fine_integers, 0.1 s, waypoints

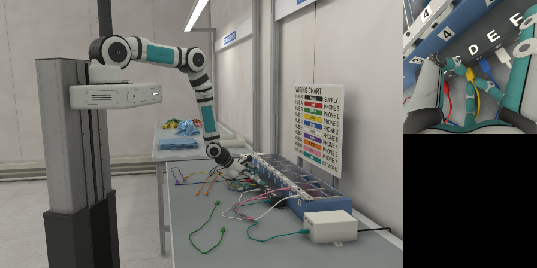R 489 464 875, 65 28 -71, -65 -28 -70, 24, tips 0 -23 133, 113 -37 129, 10 15 129, -11 17 132, -112 -36 130. Base. Camera 694 -1077 1366, -27 95 -16, 96 27 -3
48862,46403,87505,-20347,13317,-5514,2429,0,-2315,13260,11280,-3667,12897,951,1465,12943,-1065,1671,13188,-11211,-3639,12968,0,0,0

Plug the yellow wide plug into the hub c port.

48960,46413,88238,-20386,13310,-5492,3306,0,-2556,13265,11290,-3661,12889,1193,1919,12903,-1353,2277,13235,-11238,-3655,12940,-89,-39,8
